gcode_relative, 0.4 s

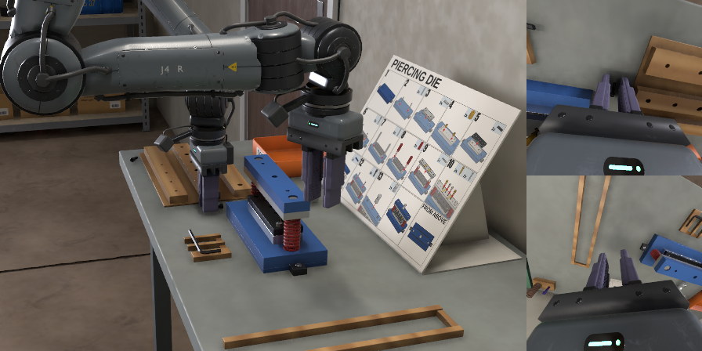R 324 -244 185, 0 0 -100, -50 87 0, 24. L 256 163 16, 0 0 -100, -1 100 0, 19. Base. Camera -65 -1207 605, 28 89 -35, 96 -29 1

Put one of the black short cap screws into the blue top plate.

T2 G91 G1 X0.1 Y-0.2 Z-3.2 A0.0 B0.0 C0.0 S0.5
